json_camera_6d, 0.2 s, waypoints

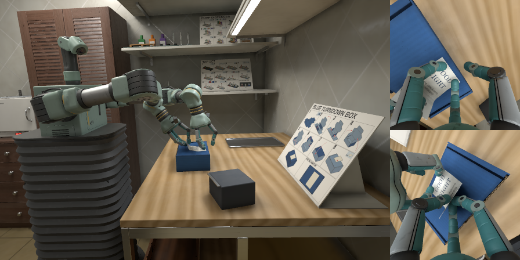R -45 64 1050, 61 78 10, -79 60 10, 4, tips 0 -18 145, 4 -2 144, -7 -1 143. L 52 67 1052, 28 94 19, 96 -27 -4, 39, tips 0 28 146, 24 -13 146, -24 -13 146. Base. Camera 1218, -4 -98 -20
{"right": {"position": [-0.045, 0.064, 1.050], "rotation": [-0.015, 0.139, -0.990, -0.791, 0.605, 0.097], "gripper": 0.004, "thumb": [0.000, -0.018, 0.145], "index": [0.004, -0.002, 0.144], "middle": [-0.007, -0.001, 0.143]}, "left": {"position": [0.052, 0.067, 1.052], "rotation": [-0.011, -0.197, 0.980, 0.961, -0.272, -0.044], "gripper": 0.039, "thumb": [0.000, 0.028, 0.146], "index": [0.024, -0.013, 0.146], "middle": [-0.024, -0.013, 0.146]}, "base": [0.000, 0.000, 0.000]}

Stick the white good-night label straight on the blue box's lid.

{"right": {"position": [-0.045, 0.064, 1.050], "rotation": [-0.014, 0.139, -0.990, -0.791, 0.605, 0.096], "gripper": 0.016, "thumb": [0.000, -0.031, 0.146], "index": [-0.009, -0.005, 0.136], "middle": [0.005, -0.003, 0.137]}, "left": {"position": [0.052, 0.071, 1.053], "rotation": [-0.012, -0.199, 0.980, 0.962, -0.271, -0.043], "gripper": 0.043, "thumb": [0.000, 0.029, 0.146], "index": [0.026, -0.017, 0.147], "middle": [-0.025, -0.016, 0.148]}, "base": [0.000, 0.000, 0.001]}
